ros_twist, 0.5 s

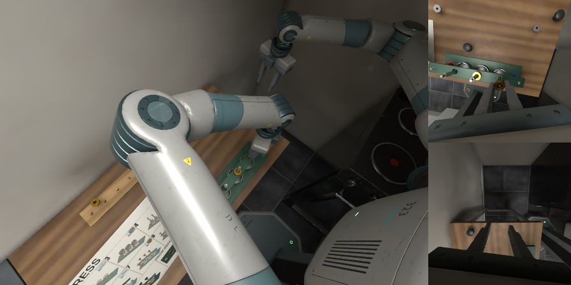R 580 -385 178, 0 0 -100, -100 7 0, 50. L 415 -126 167, 0 0 -100, 42 -91 0, 28. Base. Camera 333 211 876, 26 -33 -91, -70 -72 6

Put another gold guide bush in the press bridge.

right_twist: {linear: {x: 0.000, y: 0.000, z: 0.000}, angular: {x: 0.00, y: 0.00, z: 0.00}}
right_gripper: {position: 0.050}
left_twist: {linear: {x: 0.001, y: -0.002, z: -0.054}, angular: {x: 0.00, y: 0.00, z: 0.00}}
left_gripper: {position: 0.000}
cmd_vel: {linear: {x: 0.000, y: 0.000}, angular: {z: 0.000}}
